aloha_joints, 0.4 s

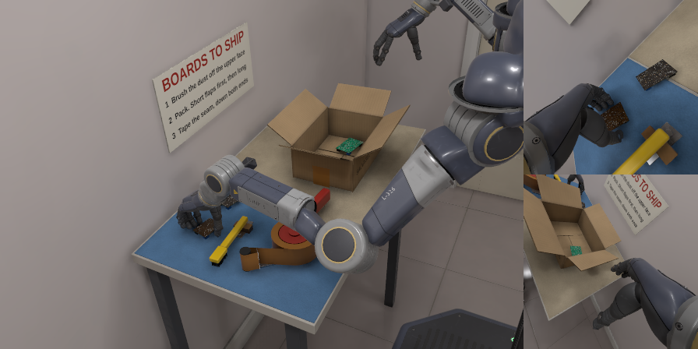R joints 85 64 -51 100 86 -98 -30, 402 -395 216, 0 0 -100, 82 57 0, 96, tips 15 -12 123, 21 106 124, 4 106 125, -13 107 122, -28 104 102. L joints 40 54 -60 61 46 -56 -2, 654 276 15, 1 0 -100, -98 19 -1, 56, tips 15 -12 124, 21 -82 125, 4 -83 125, -12 -83 121, -28 -84 109. Torso joints 555. Base. Camera 14 971 788, 46 -69 -57, -86 -50 -9
[0.704, 0.935, -1.047, 1.068, 0.799, -0.976, -0.040, 0.58, 0.015, -0.012, 0.124, 0.021, -0.082, 0.125, 0.004, -0.083, 0.125, -0.012, -0.083, 0.121, -0.028, -0.084, 0.109, 1.488, 1.112, -0.895, 1.746, 1.509, -1.707, -0.518, 1.00, 0.015, -0.012, 0.123, 0.021, 0.106, 0.124, 0.004, 0.106, 0.125, -0.013, 0.107, 0.122, -0.028, 0.104, 0.102, 0.555, 0.000, 0.000, 0.000]

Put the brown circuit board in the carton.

[0.703, 0.933, -1.047, 1.071, 0.790, -0.974, -0.032, 0.51, 0.015, -0.016, 0.125, 0.021, -0.078, 0.125, 0.004, -0.078, 0.125, -0.012, -0.078, 0.121, -0.028, -0.080, 0.109, 1.487, 1.112, -0.895, 1.745, 1.509, -1.707, -0.518, 1.00, 0.015, -0.012, 0.123, 0.021, 0.106, 0.124, 0.004, 0.106, 0.125, -0.013, 0.107, 0.122, -0.028, 0.104, 0.102, 0.554, 0.000, 0.000, 0.000]
